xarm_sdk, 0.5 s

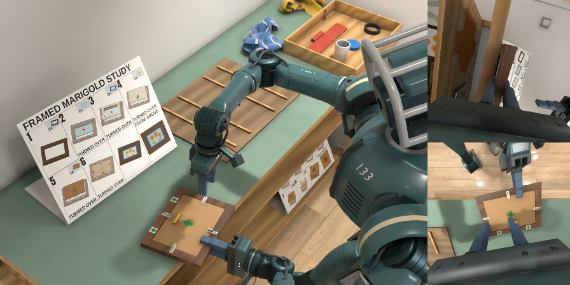R 449 -114 944, 0 1 -100, 36 93 1, 40. L 444 -28 812, 92 -38 -3, 3 -1 100, 17. Base. Camera 424 964 2073, 1 -74 -67, -100 -5 4
right.set_servo_cartesian([449.2, -114.1, 944.1, 179.3, 0.0, 159.2])
right.set_gripper_position(311)
left.set_servo_cartesian([444.1, -28.2, 812.5, 91.9, 0.1, 67.6])
left.set_gripper_position(128)
base.move(0.0, 0.0, 0.0)

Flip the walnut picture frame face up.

right.set_servo_cartesian([419.8, -202.9, 985.0, 171.2, -2.3, 121.2])
left.set_servo_cartesian([442.4, -33.3, 862.3, 105.2, 5.3, 68.9])
left.set_gripper_position(0)
base.move(0.0, -0.2, 0.0)
